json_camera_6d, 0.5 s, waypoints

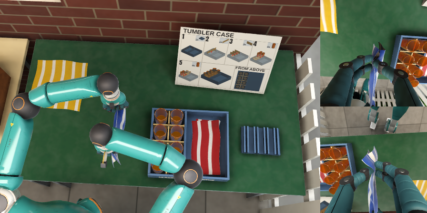R -180 168 1247, 1 34 94, -100 -5 3, 0, tips 0 -7 145, 12 10 147, -12 9 147. L -169 5 1308, 1 34 94, 100 4 -2, 0, tips 0 7 145, 12 -9 146, -12 -9 146. Base. Camera 1461, -1 -34 -94
{"right": {"position": [-0.180, 0.168, 1.247], "rotation": [-0.052, 0.938, -0.344, -0.999, -0.046, 0.027], "gripper": 0.000, "thumb": [0.000, -0.007, 0.145], "index": [0.012, 0.010, 0.147], "middle": [-0.012, 0.009, 0.147]}, "left": {"position": [-0.169, 0.005, 1.308], "rotation": [0.046, -0.940, 0.339, 0.999, 0.041, -0.024], "gripper": 0.000, "thumb": [0.000, 0.007, 0.145], "index": [0.012, -0.009, 0.146], "middle": [-0.012, -0.009, 0.146]}, "base": [0.000, 0.000, 0.000]}

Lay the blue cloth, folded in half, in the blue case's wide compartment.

{"right": {"position": [-0.180, 0.169, 1.247], "rotation": [-0.052, 0.937, -0.345, -0.999, -0.045, 0.027], "gripper": 0.000, "thumb": [0.000, 0.015, 0.132], "index": [0.012, -0.009, 0.138], "middle": [-0.012, -0.010, 0.138]}, "left": {"position": [-0.170, 0.004, 1.309], "rotation": [0.044, -0.940, 0.338, 0.999, 0.039, -0.022], "gripper": 0.000, "thumb": [0.000, -0.013, 0.133], "index": [0.012, 0.010, 0.138], "middle": [-0.012, 0.006, 0.138]}, "base": [0.036, -0.087, 0.004]}
